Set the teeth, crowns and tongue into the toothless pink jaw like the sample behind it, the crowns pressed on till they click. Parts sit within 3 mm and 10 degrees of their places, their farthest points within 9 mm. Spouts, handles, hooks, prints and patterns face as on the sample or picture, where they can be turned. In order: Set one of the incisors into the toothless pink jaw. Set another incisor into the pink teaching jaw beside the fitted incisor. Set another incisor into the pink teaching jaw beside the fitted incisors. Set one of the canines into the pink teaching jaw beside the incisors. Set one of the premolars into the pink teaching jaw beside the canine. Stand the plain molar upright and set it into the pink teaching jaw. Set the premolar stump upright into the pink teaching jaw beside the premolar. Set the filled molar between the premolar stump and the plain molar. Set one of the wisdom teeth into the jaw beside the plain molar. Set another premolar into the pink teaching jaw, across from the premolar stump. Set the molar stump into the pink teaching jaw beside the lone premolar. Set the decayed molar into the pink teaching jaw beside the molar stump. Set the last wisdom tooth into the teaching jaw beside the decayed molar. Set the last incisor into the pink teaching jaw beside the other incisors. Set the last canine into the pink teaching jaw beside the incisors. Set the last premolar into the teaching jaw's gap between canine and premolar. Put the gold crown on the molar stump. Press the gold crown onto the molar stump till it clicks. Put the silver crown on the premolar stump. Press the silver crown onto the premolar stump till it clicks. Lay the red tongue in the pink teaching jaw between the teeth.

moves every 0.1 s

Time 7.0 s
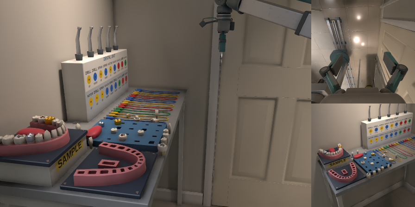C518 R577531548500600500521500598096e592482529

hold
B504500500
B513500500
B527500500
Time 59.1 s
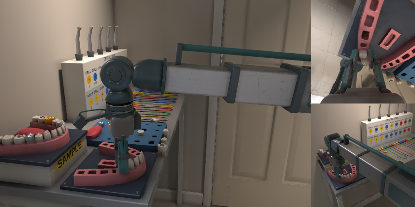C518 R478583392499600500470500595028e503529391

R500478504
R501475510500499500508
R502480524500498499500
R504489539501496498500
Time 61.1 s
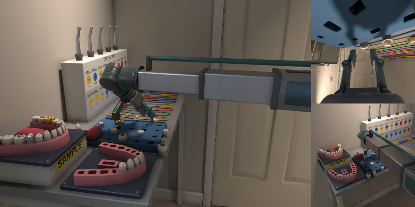C518 R493585486549573548430501571036e488543450

R509513512
hold
hold
R500501500
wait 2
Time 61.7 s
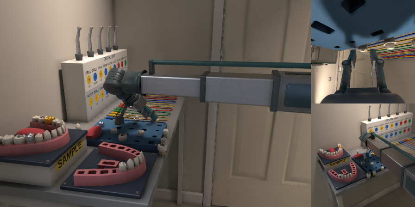C518 R495588488549572549429500570036e490546451

R502504502501500499500
R505509505501500498500
R508513509
R510515511500500498500
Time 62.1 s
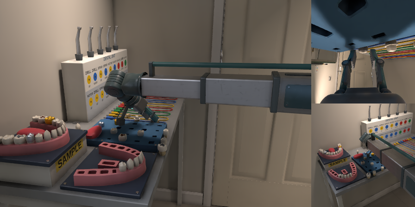C518 R496590489550571550429501570036e491549452

R509513509
R507510507
hold
hold
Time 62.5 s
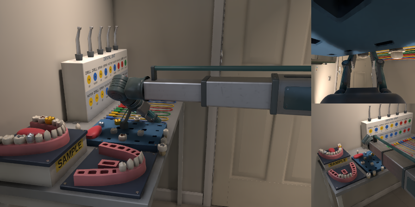C518 R498593492551571550429501570036e493552454

hold
R500501501500500500489
hold
hold
hold
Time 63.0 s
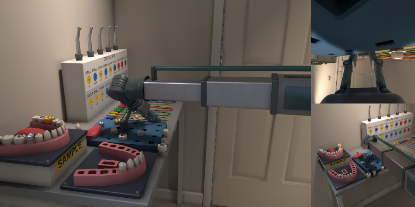C518 R498593492551570550429502570027e493552454

hold
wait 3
R500495501
R500488501
R500480500
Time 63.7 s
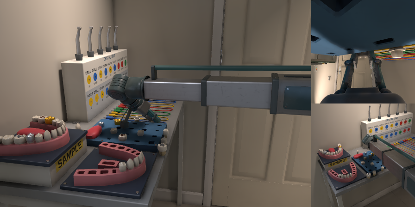C518 R498592492551571550429502570026e493551454

R500476499498500503500
R500479498487502514500
R499485497474503526500
R499488496468504532500
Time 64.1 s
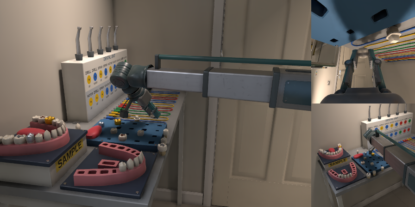C518 R498586492543580541430501571026e497541458

R499489494469504532500
R499490493472503529500
R499490492474503528500
R500491492475503527500
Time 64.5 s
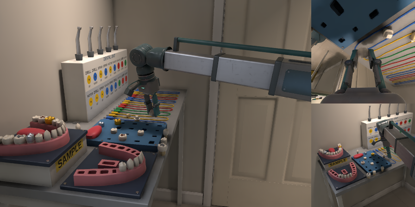C518 R498583490513599511432501573026e512529471

R501492491476504527500
R502495490477504526500
R503497489477503526500
R503498488478503525500
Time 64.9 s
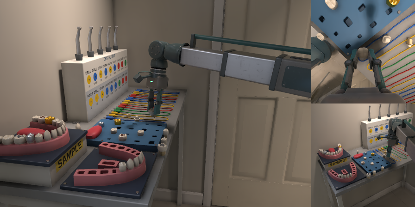C518 R499581487484598486435500576026e528528480

R503499488479503525500
R503501488480503524500
R504503489481503523500
R503508491486503517500
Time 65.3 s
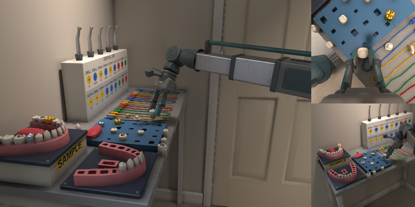C518 R499581483459585467437500578026e542534485

R502512494490502511500
R501510497495501506500
hold
hold
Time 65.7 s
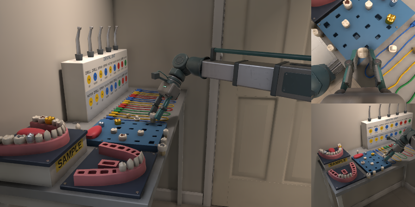C518 R500584482450577461439500579026e547541487

hold
hold
R500502500504501495500
R500504500506502491500
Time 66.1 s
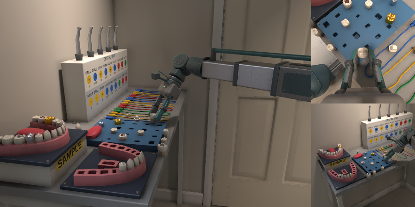C518 R500584482451578462439500579026e547541487

R499505499506502490500
R499505499504502493500
hold
R500503499501500499509
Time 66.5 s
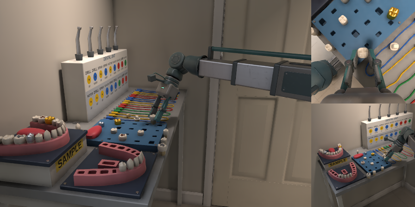C518 R500586481456583466441501580026e543539484

R500502500
hold
hold
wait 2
R502496501
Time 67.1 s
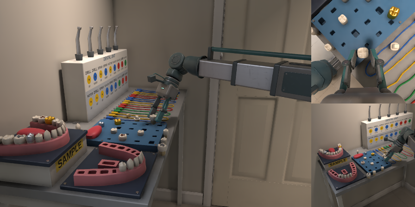C518 R500586481456584467440501580035e543539484

R504492503
R506486505
R508483506
R507479506
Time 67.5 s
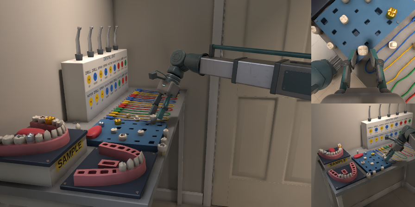C518 R501583482456584467440501580035e545537485

R506478505
R504479503
R502483502
R501489501
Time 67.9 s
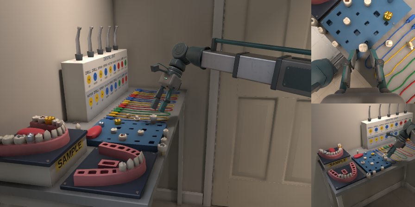C518 R503576484456584467440501580035e546531486

hold
hold
hold
R499496499503508496500
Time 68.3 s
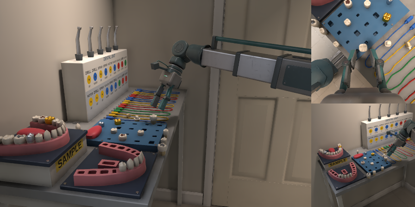C518 R503575484456584467440501580035e546530486

R498492499506516490504
R495491497510531481500
R493493496511543474500
R491496494509551471500
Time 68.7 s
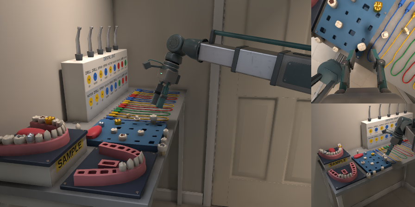C518 R502573483467594487470503595039e541524477

R491499493506555472500
R492502493502557475500
R493506494499557479500
R494510495497558484500
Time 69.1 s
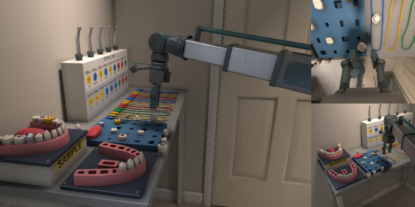C518 R499573481491600502530501595039e527520467

R495513496496556489500
R497514497497548493500
R499514498498537497500
R500510499499522499500
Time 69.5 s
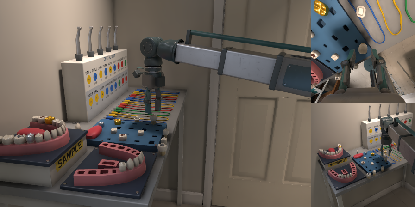C518 R498578480500600501573500568039e520523467

R500506499499511500500
hold
hold
hold
hold
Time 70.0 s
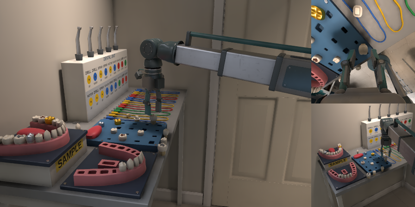C518 R498579480500600500577500564039e520525467

R500507500
R500513500
R500517500
R499515500
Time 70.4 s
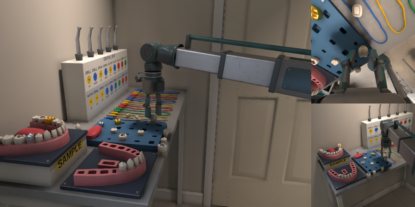C518 R498582480500600500577500564039e520527467

R500510500
hold
R500502500
R500501500500500500485
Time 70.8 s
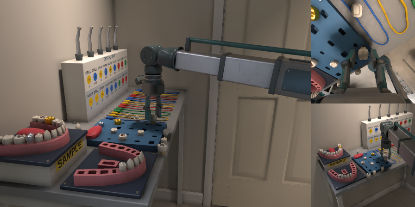C518 R498584480500600500577500564039e520530467

hold
hold
hold
hold
hold
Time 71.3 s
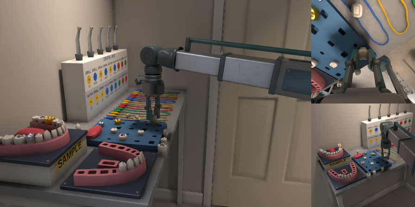C518 R498584480500600500577500564025e520530467

R500493500
R499485497
R494475486500498500500
R488470471500495500500
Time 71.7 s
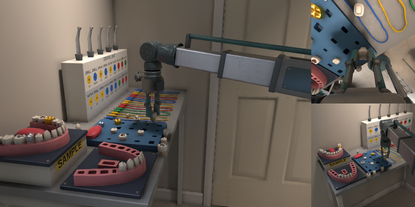C518 R497580478500600500576500565025e519527466

R480474451500489500500
R474482436500484500500
R470491425500479500500
R467496420500476500500
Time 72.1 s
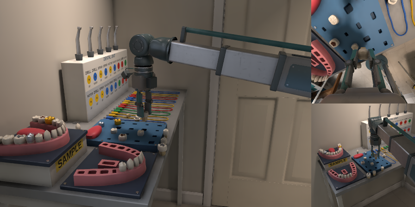C518 R489574459500600500564500577025e513521452

R467498419500474500500
R467499419500473500500
R467500419500473500500
R467500418499473500500
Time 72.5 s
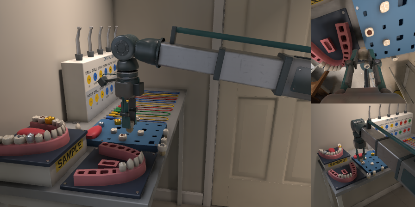C518 R478574433500600501539499592025e503520430

R467500418499474500500
R467500419499474500500
R468500419500476500500
R469501422500478500500
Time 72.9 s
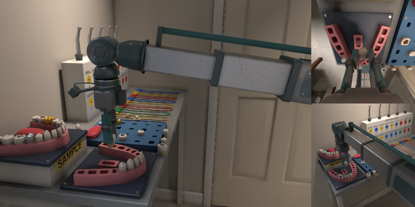C518 R467574408500600500512500599025e493520408

R473504431500484500500
R478507444499490500500
R485512464499495500500
R492515481
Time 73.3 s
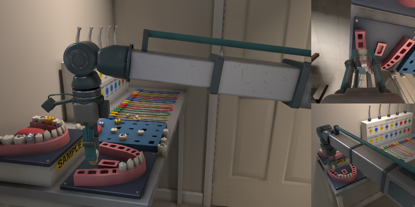C518 R460576391500600500501500600025e485522391

R497513493
hold
hold
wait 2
R500503500
